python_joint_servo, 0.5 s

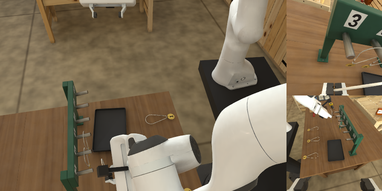R joints -10 0 1 113 54 79 71, 618 -295 364, 8 80 -60, 99 -11 -2, 80. L joints -10 13 21 125 -149 11 -11, 633 218 153, 79 -10 -61, 11 -95 29, 2. Camera 561 531 856, -6 -66 -75, -100 9 0
right.servo_j([-0.167, 0.002, 0.010, 1.973, 0.947, 1.380, 1.237])
right.gripper.move(0.080)
left.servo_j([-0.179, 0.229, 0.373, 2.181, -2.599, 0.197, -0.191])
left.gripper.move(0.002)

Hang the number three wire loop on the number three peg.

right.servo_j([-0.168, 0.003, 0.009, 1.972, 0.947, 1.381, 1.236])
left.servo_j([-0.208, 0.381, 0.383, 2.035, -2.593, 0.196, -0.257])
left.gripper.move(0.000)
